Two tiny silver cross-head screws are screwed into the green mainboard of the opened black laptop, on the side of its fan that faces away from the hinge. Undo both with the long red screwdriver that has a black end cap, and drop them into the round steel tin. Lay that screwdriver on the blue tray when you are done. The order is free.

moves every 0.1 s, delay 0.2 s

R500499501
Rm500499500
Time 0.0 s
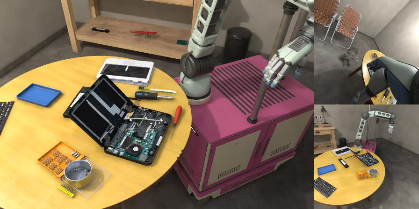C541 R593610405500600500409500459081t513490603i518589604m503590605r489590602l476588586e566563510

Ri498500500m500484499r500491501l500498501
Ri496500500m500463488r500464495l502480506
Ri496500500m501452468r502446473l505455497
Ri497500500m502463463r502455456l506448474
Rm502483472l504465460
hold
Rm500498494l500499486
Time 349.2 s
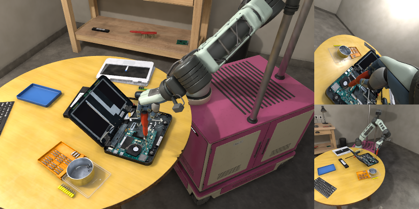C541 R494643402491599506403489522003t514533604i516562608m505534556r492532549l482532545e591583475

R501498501500500500500
hold
hold
R500499501
hold
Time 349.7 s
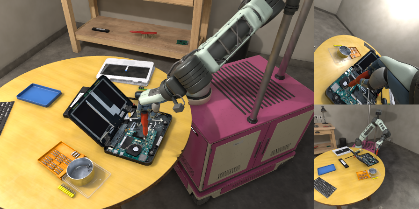C541 R494643402490599506403489522003t514533604i516562608m505534556r492532549l482532545e591583475

R500501501
R501502501
R501503501
R501503501
R500503501
R500502501
hold
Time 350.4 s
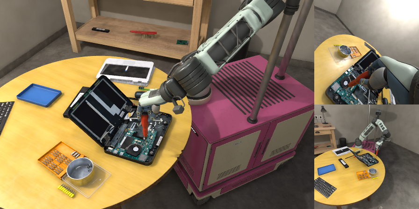C541 R494645402490599506403489522003t514533604i516562608m505534556r492532549l482532545e591584474

hold
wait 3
R500500500
hold
hold
R501499501
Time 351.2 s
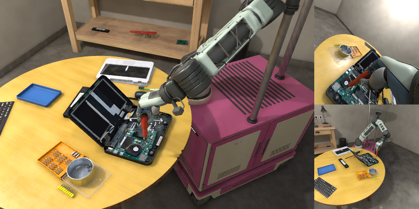C541 R493646402490599506403489522003t514533604i516562608m505534556r492532549l482532545e592584474

R501500501
hold
hold
Rm499499496
Rm499500495
Rm498500495
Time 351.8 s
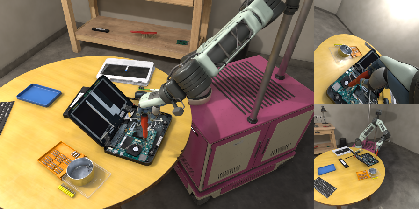C541 R494646402490599506403489522003t514533604i516562608m505534556r492532549l482532545e592584474

Rm499500496
Rm500500499
Rm501499502
hold
R500500501
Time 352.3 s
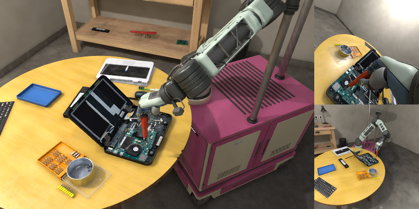C541 R494646402490599506403489522003t515533604i516562608m504534551r492532549l482532545e592584474

R500500501500497500500m500501502
R501500502500494500500m500501503
R501500502500490500500m501502503
R500500502500485500500m501501503
R500500502499480500500
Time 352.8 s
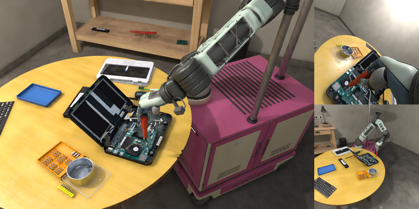C541 R493646402490599506402489516003t515533604i516562608m504534554r492532549l482532545e592583475

R500500503499478500500
R501500503500477499500
R500500503500476499500m498498497
R500500503500477500500
R500501503500477500500m498499496
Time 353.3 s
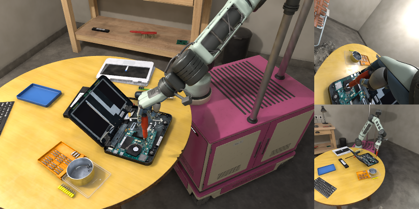C541 R493646403489599501403489478003t514533604i516562608m505535556r492532549l482532545e586574488

R500500502500476500500m499499497
R499500502499477500500m500500498
R499500503499477500500m501500499
R499500503500476500500
R499501502500476500500m501501503
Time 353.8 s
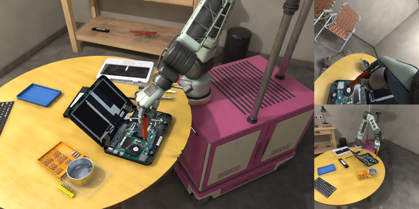C541 R493646403489599496421489440002t515533604i516562608m503533552r492532549l482532545e570565504

R499500502500476499500m501501504
R499500502500477499500m501500505
R499501502500477500500m501500505
R499501502500477500500m500500503
R499500502500477500500m499500501
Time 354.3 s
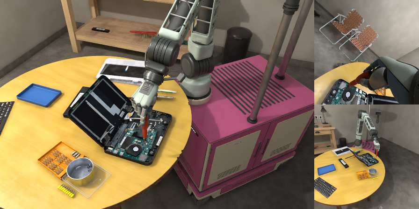C541 R492647404492599492454490412002t515533604i516562608m505534555r492532549l482532545e552561515

R499500501500476500500
R499501500500476499500
R499500499500476499500m500500495
R499500499500476500500
R499500499500477500500
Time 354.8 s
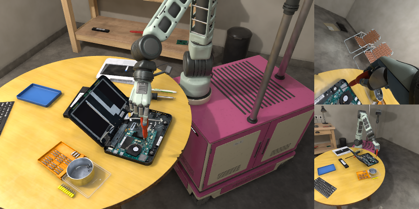C541 R491646404496599490495490401002t515533604i516562608m504534556r492532549l482532545e548562514

R499500499500477499500m500500497
R499500500500476499500m500500499
R499501500500476500500m499500502
R499501499500477500500
R499500498500477500500m500500505
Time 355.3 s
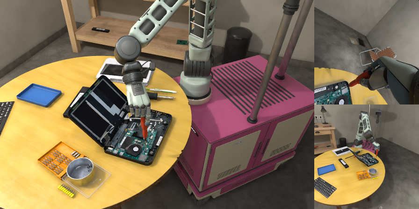C541 R490646404501599489538489408003t515533604i516562608m505534551r492532549l482532545e545564503

R499501498501477500500m501500505
R500501498501477500500m501500505
R500501499500477500500
R500501499500477500500m501501501
R500501499501479500500m500501499
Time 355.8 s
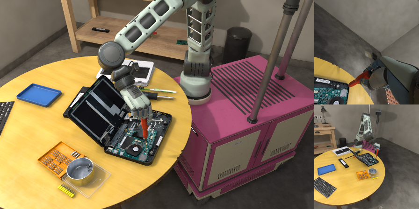C541 R490646403505599490573489433002t515533604i516562608m505533556r492532549l482532545e540569490

R500501499501482500500
R500500499501487500500
R501500499501492500500
hold
hold
